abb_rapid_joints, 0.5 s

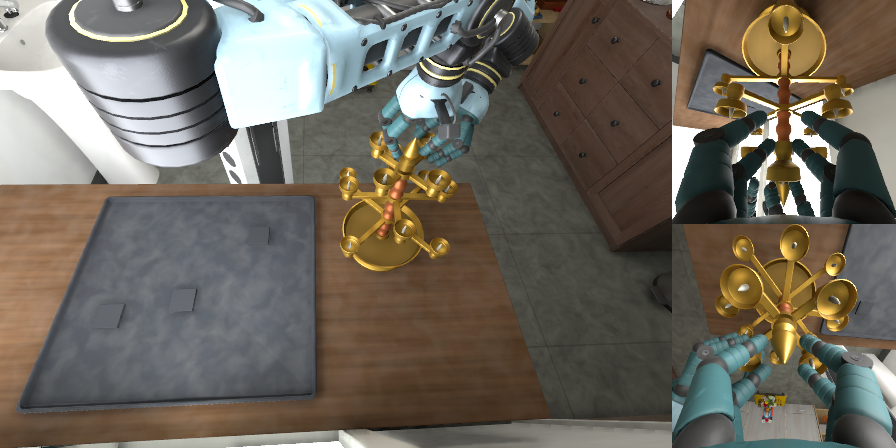R joints 88 34 -90 110 94 -86 -151, 400 -58 329, -9 8 -99, -69 -73 0, 32, tips 19 -24 131, 19 24 131, -19 23 131, -19 -23 131. L joints 81 45 -103 105 -65 39 34, 422 10 268, -8 -71 -70, 99 -11 0, 34, tips 19 25 131, 19 -25 131, -19 -17 133, -19 16 133. Torso joints 852. Base. Camera 527 -448 686, -29 44 -85, 79 61 5
T_ROB_R: MoveAbsJ [88.2,33.7,-90.2,109.5,94.1,-86.0,-151.0], vmax, fine, tool0;
T_ROB_R: g_MoveTo 31.8;
T_ROB_R: Set_thumb [18.8,-24.1,130.6];
T_ROB_R: Set_index [18.6,23.9,130.9];
T_ROB_R: Set_middle [-18.6,23.5,131.0];
T_ROB_R: Set_ring [-18.6,-23.4,131.2];
T_ROB_L: MoveAbsJ [80.5,44.8,-103.0,105.3,-64.6,39.2,34.1], vmax, fine, tool0;
T_ROB_L: g_MoveTo 33.9;
T_ROB_L: Set_thumb [18.8,25.1,131.3];
T_ROB_L: Set_index [18.6,-24.9,130.7];
T_ROB_L: Set_middle [-18.6,-16.7,133.3];
T_ROB_L: Set_ring [-18.6,16.4,133.0];
Set_torso [852.1];
Set_base [0.0,0.0,0.0];

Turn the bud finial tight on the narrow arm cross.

T_ROB_R: MoveAbsJ [87.8,33.2,-89.7,109.1,94.6,-88.2,-166.6], vmax, fine, tool0;
T_ROB_R: g_MoveTo 31.6;
T_ROB_R: Set_index [18.6,24.0,130.8];
T_ROB_R: Set_middle [-18.6,22.7,131.1];
T_ROB_R: Set_ring [-18.6,-23.3,131.0];
T_ROB_L: MoveAbsJ [80.6,44.7,-103.1,105.3,-64.7,39.1,34.3], vmax, fine, tool0;
T_ROB_L: g_MoveTo 33.4;
T_ROB_L: Set_index [18.6,-24.9,130.6];
T_ROB_L: Set_middle [-18.6,-4.2,129.7];
T_ROB_L: Set_ring [-18.6,3.5,128.6];
Set_base [-0.1,-0.1,0.0];
